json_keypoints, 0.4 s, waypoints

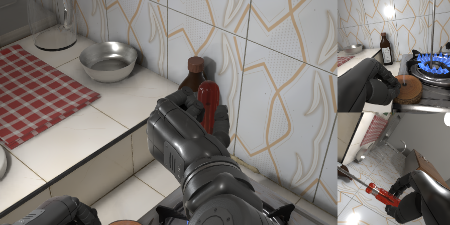R 786 54 274, 98 20 -4, -20 98 -2, 17, tips 15 30 124, 23 63 126, 6 63 125, -10 43 56, -22 41 51. L 690 167 31, 49 -42 -76, -87 -32 -38, 0, tips 14 -42 123, 22 -51 126, 4 -50 125, -13 -51 122, -28 -53 109. Base. Camera 387 -188 626, 63 47 -61, 60 -80 0
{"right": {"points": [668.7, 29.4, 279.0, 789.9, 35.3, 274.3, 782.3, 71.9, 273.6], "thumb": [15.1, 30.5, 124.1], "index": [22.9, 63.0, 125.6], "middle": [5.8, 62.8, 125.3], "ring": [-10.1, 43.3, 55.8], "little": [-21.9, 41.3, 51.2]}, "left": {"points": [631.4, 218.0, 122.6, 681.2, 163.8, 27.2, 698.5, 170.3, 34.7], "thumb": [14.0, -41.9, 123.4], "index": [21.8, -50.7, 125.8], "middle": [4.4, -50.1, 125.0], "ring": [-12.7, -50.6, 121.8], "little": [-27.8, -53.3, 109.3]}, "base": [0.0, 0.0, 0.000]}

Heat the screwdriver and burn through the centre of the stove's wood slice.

{"right": {"points": [668.7, 29.4, 279.0, 788.4, 42.7, 274.1, 783.8, 64.6, 273.8], "thumb": [17.2, 55.6, 115.0], "index": [21.2, 49.9, 121.4], "middle": [5.1, 50.0, 119.5]}, "left": {"points": [631.5, 217.6, 118.5, 680.7, 163.4, 22.9, 698.1, 169.9, 30.3], "thumb": [14.3, -43.9, 122.8], "index": [20.9, -48.2, 125.3]}}
